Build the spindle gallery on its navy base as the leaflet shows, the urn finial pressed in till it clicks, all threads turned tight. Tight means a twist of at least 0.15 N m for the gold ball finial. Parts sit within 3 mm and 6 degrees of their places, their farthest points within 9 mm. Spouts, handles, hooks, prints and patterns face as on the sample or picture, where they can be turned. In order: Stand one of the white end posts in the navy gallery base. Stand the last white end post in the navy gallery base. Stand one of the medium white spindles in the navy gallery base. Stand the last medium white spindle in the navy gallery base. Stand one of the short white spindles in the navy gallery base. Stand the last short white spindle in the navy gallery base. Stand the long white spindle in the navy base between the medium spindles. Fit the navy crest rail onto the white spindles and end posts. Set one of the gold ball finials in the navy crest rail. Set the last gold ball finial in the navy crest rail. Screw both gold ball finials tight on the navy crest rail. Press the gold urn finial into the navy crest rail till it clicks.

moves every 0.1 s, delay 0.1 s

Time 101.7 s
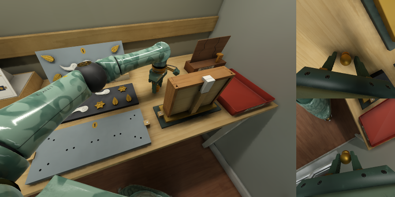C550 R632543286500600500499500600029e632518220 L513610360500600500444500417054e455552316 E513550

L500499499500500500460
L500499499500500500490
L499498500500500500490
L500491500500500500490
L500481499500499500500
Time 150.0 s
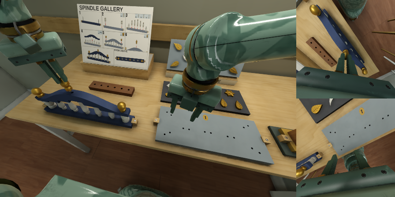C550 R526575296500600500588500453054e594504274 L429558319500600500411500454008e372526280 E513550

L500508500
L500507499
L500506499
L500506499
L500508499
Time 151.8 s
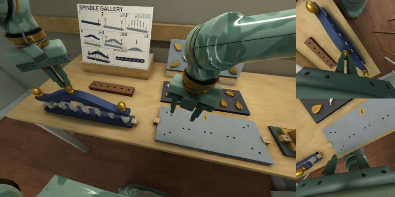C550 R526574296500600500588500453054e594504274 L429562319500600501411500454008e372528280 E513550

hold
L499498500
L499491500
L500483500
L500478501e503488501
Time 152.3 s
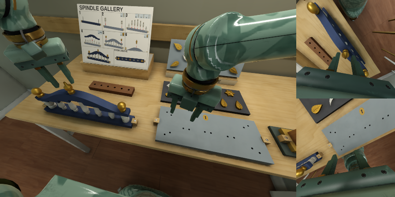C550 R526575296500600500588500453054e594504274 L429560319500600500411500454034e372527280 E513550

L499477503500500500520e503480498
L494480511e504478498
L488484522
L482492531
L477501535
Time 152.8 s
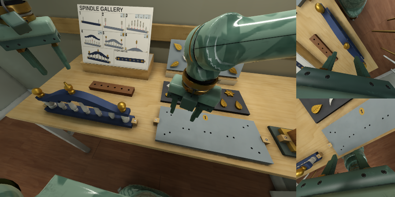C550 R526575296500600500588500453054e594505274 L426549325500600500411500454054e374519281 E513550

L468505530
L458506520
L452507509
L452507501
L460505497
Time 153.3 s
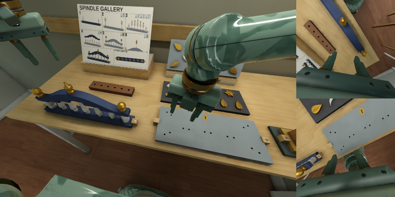C550 R526575296500600500588500453054e594505274 L408551338500600500411500454054e373523280 E513550

L472503496
L484502497
hold
L499500499
hold
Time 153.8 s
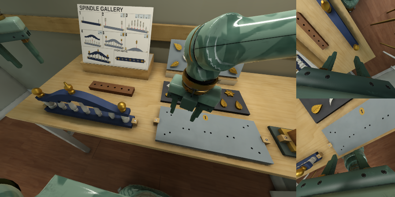C550 R526575296500600500588500453054e594505274 L394553337500600500411500454054e369527275 E513550

hold
hold
hold
hold
hold
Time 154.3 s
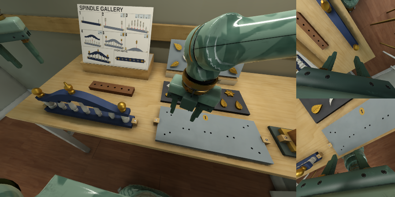C550 R526575296500600500588500453054e594505274 L394553337500600500411500454054e369527275 E513550

hold
hold
hold
hold
hold
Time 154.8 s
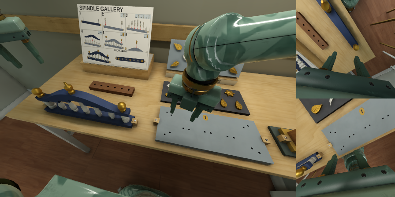C550 R526575296500600500588500453054e594505274 L394553337500600500411500454054e369527275 E513550

done
